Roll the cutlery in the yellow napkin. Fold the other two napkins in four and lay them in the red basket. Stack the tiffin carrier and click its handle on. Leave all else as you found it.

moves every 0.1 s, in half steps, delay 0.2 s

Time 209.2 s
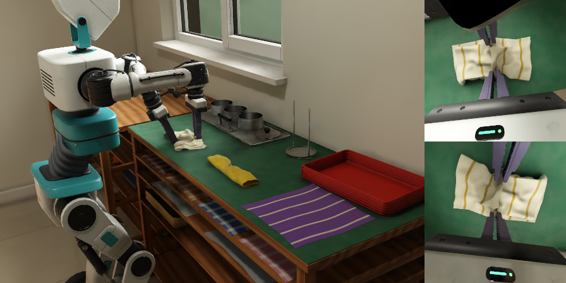C521 R476677724500600500462500592008e480593651 L452676714535592514539500408009e405607775

hold
L497508503
hold
hold
L497510503
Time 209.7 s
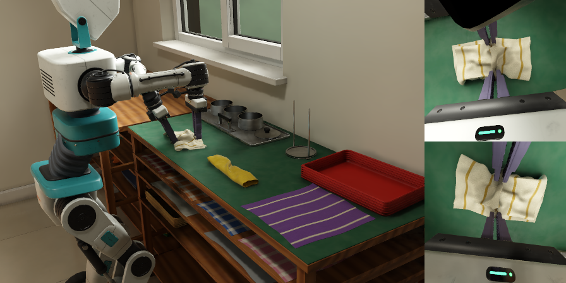C521 R476677724500600500462500592008e480593651 L452676714535592514539500408009e405607775

hold
hold
hold
hold
L497508503
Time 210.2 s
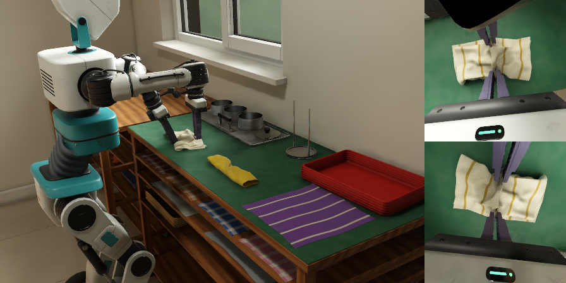C521 R476677724500600500462500592008e480593651 L452676714535592514539500408009e405607775

hold
hold
L497510503
hold
hold
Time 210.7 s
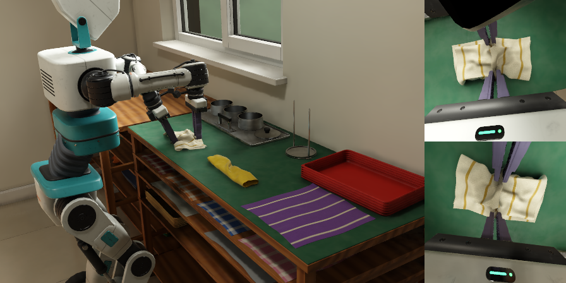C521 R476677724500600500462500592008e480593651 L452676714535592514539500408009e405607775

hold
hold
L497508503
hold
L497510503
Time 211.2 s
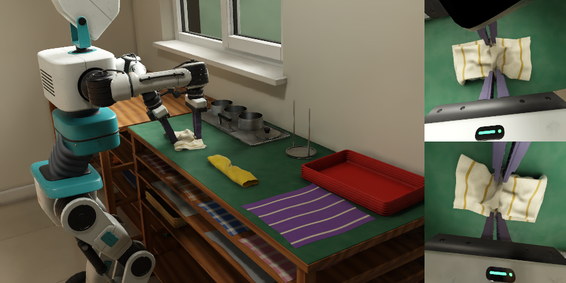C521 R476677724500600500462500592008e480593651 L452676714535592514539500408009e405607775

hold
hold
hold
hold
hold
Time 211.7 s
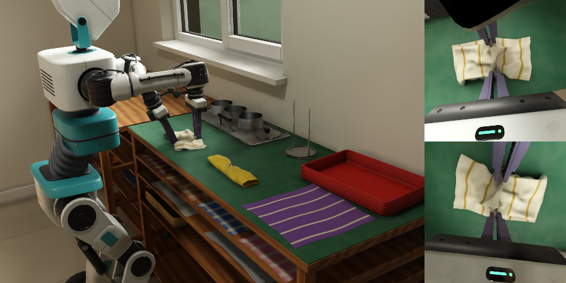C521 R476677724500600500462500592008e480593651 L452676714535592514539500408009e405607775

hold
L497508503
hold
hold
R502500500 L495500503
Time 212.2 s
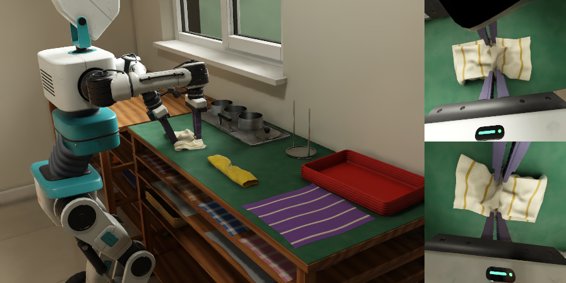C521 R476677724500600500462500592008e480593651 L452676714535592514539500408009e405607775

R502488502 L495488503
R503472503 L496472501
R502458500500500500495 L498458500
R500452500 L500452498
R500450500 L500450500
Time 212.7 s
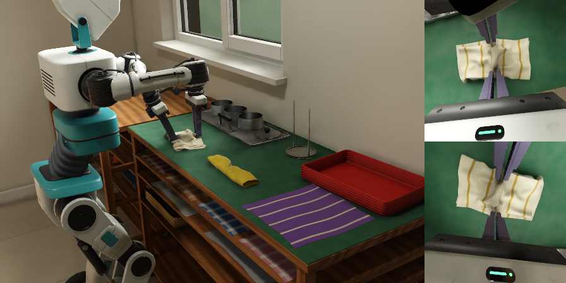C521 R476673724500600500462500592005e480592650 L451672714534593515539500408008e405605776

R500452500 L500452500
R500472500 L500470500
R500492500
hold
L500500500
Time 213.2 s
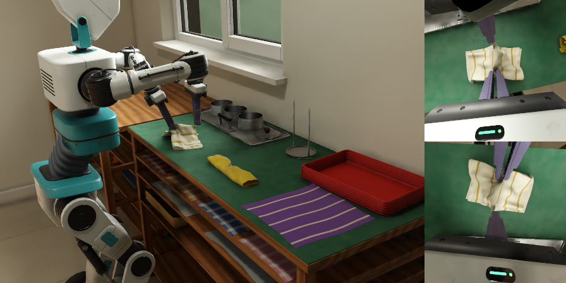C521 R476662724500600500462500592000e480586649 L451661714534593515539500408008e405600776

hold
hold
hold
R504502501500500500510
R507502504500500500523
